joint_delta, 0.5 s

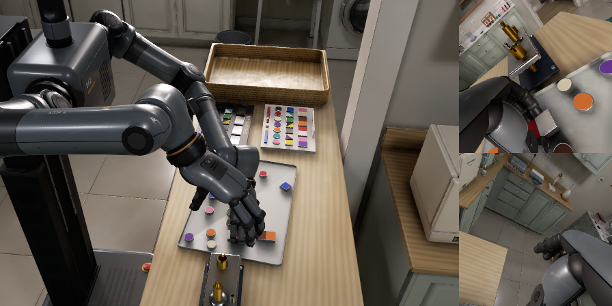R joints 40 123 -34 92 -71 63 -163, 503 -486 451, 0 0 -100, 94 -35 0, 96, tips 17 -13 122, 29 106 123, 6 107 125, -18 107 121. L joints 54 17 -70 78 72 -46 -25, 517 -155 21, 1 -4 -100, -6 100 -4, 30, tips 17 -24 123, 26 -71 124, 6 -70 124, -13 -40 64. Torso joints 695. Base. Camera 534 -1025 1033, -4 77 -63, 100 7 2

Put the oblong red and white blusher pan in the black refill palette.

R500501502501499502502500 L503582516618476479590485t500494499i500503500m500503499r500500496 B500500500
